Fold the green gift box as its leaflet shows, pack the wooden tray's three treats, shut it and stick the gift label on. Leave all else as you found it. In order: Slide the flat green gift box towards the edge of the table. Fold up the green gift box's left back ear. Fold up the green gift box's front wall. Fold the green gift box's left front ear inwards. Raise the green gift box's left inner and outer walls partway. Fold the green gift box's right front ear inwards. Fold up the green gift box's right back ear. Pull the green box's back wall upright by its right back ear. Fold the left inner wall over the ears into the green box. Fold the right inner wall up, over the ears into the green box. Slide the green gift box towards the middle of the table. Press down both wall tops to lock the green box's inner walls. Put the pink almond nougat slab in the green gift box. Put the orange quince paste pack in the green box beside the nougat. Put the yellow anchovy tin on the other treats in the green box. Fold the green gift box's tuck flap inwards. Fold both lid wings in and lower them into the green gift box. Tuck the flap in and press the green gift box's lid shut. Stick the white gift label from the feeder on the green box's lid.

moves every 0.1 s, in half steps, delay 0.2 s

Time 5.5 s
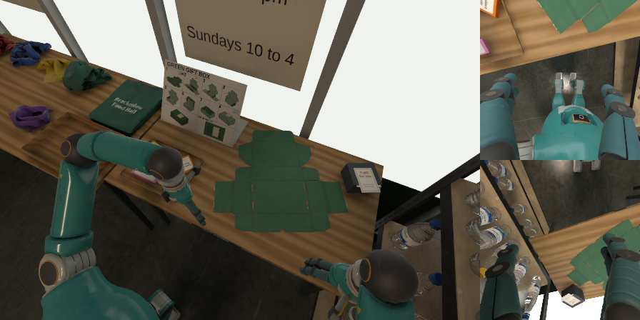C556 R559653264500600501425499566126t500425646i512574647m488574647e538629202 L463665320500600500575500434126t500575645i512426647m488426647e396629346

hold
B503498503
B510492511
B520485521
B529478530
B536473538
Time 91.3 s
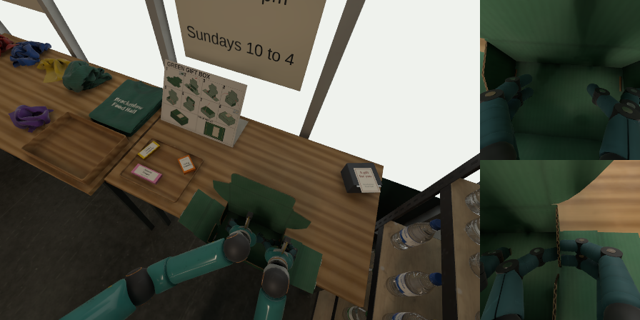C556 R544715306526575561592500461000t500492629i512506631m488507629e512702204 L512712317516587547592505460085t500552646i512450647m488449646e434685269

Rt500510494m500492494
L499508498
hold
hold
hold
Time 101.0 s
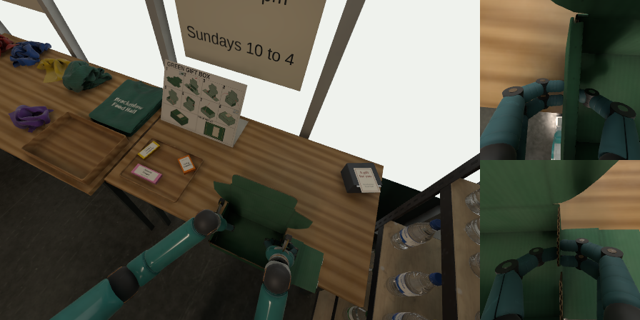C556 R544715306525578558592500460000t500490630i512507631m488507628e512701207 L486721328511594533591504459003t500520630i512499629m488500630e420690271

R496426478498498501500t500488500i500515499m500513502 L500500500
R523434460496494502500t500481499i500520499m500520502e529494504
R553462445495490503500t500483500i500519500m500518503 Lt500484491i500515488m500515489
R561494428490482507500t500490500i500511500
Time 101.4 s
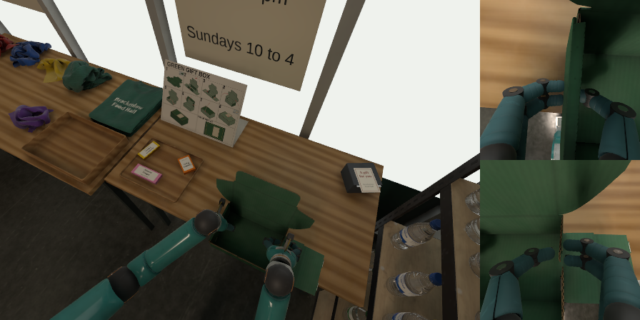C556 R544703303523578558592501462017t500481630i512516631m488516629e513699209 L487721328511594533591504459003t500520630i512500629m488500630e420690271

R551514417486476511500
R542526413481474511500
R540534414481474511500m500501500
R545548423483478511500
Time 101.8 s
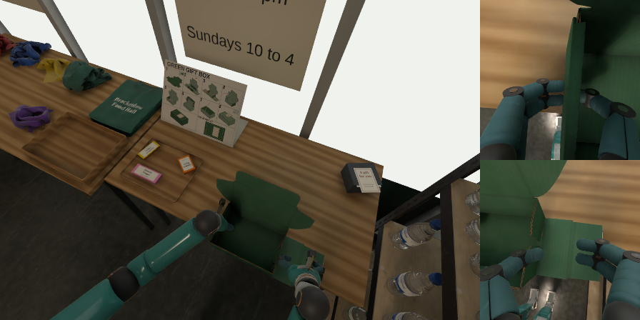C556 R555702287511584554597504475045t500468630i512531631m488530631e522701204 L487721328511594532591504459003t500520630i512500629m488500630e420690271

R551562431485482510500
R545570447487484509500 Lt500484492i500515487m500515488
R535572463490484507500t500500499
R519570484
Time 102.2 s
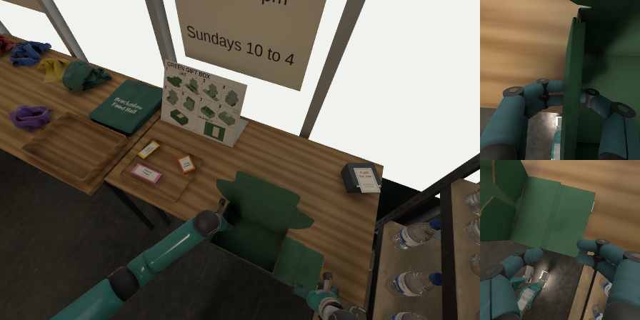C556 R565714270497590544599509490046t500468630i512531631m488531631e531703195 L487721328511594532591504459003t500520630i512500629m488500630e420690271

R508558498498498501500
R502534504
R499512503 Li500516486
hold
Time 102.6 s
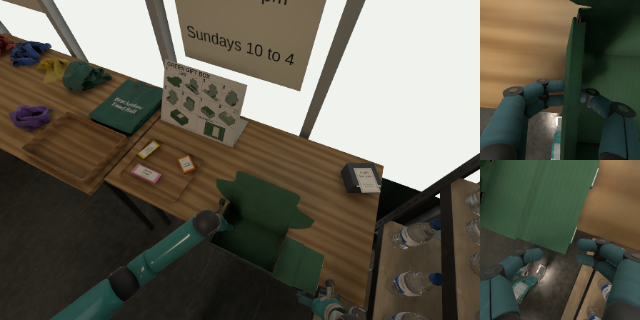C556 R568727267492591540599511495046t500468629i512531631m488531631e532704189 L487721328511594532591504459003t500521630i512500629m488500630e420690271

hold
R500500500
hold
R500498500 Lt500485493i500516485
R499496498
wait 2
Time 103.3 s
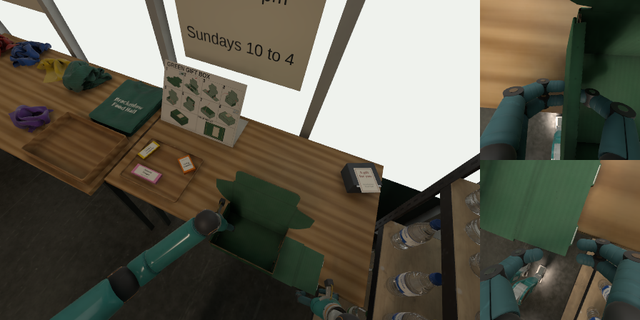C556 R568727267492591541599511495046t500468629i512531631m488531631e532705189 L487721328511594532591504459003t500521630i512500629m488500629e420690271

R499502498
R498514492500502500500
R496526487
R486524494500502500500
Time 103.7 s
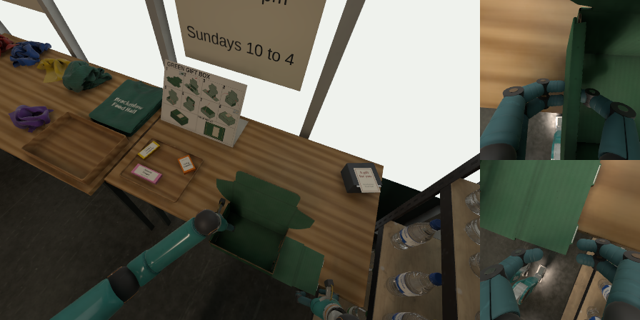C556 R568727267492591541599511495046t500468629i512531631m488531631e532705189 L487721328511594532591504459003t500521630i512500629m488500629e420690271

R478514506500502500500
R475502512
R475486512 Lt500485494i500517484m500515487
R482462509501500502500
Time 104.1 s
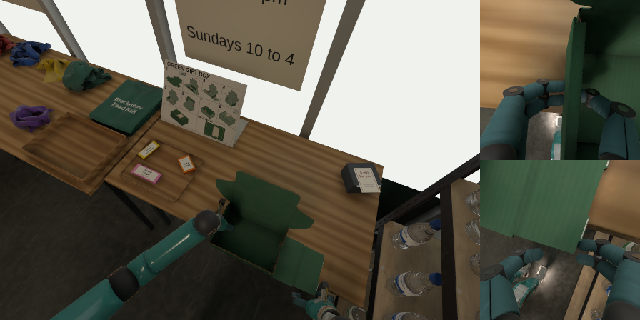C556 R565732266493591541599511493046t500468629i512531631m488531631e529706187 L487721327511594532591504459003t500521630i512500629m488500629e420690271

R493442504502500504500
R494434505505500506500
R487436511507502505500
R481442516508504507500
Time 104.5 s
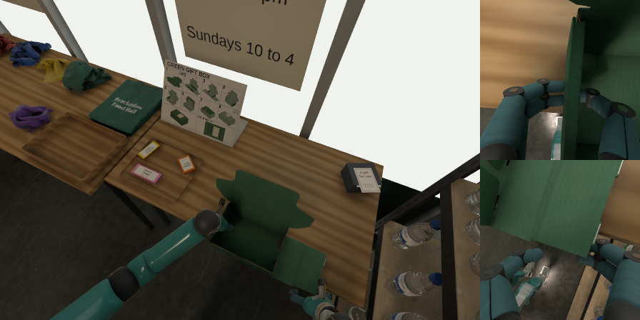C556 R561722268491590542599513493046t500468629i512531631m488531631e528705190 L487721328511594532591504459003t500521631i512500629m488501629e420690271

R479444521508506507500
R477446525509506509500e505490524
R473450527509506509500e517490512
R469454528509506509500e525490506 Lt500485494i500517482
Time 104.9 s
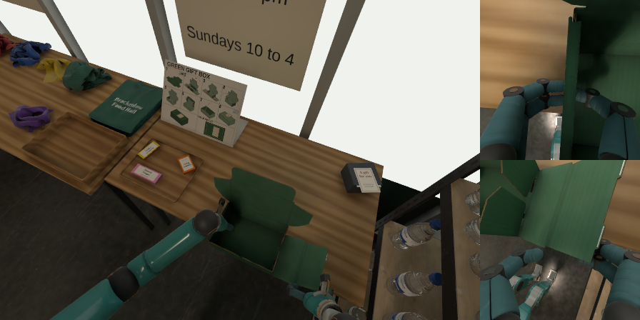C556 R557710272488587548598518491046t500468629i512532631m488531631e528703196 L487721328511594532591503459004t500521631i512500629m488501629e420690271

R467456532509504509500e527490505
R463464534509504509500e526490503
R460466537511504508500e521492501
R459472538512504507500i500498499e502496508
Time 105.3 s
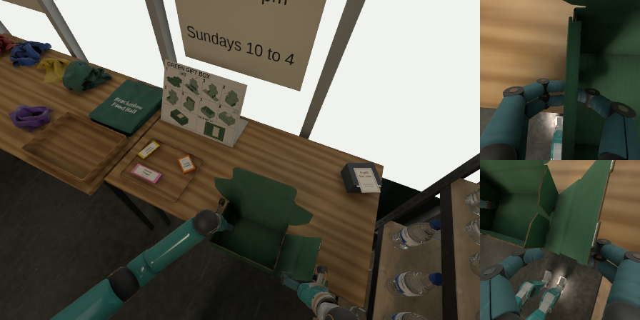C556 R551700279484583554596526488046t500468629i512532631m488531631e533701198 L487721328511594532591503459004t500521631i512500629m488501629e420690271

R459476540512504507500
R457482543514504506500
R455486544514504506500
R454492543512506507500
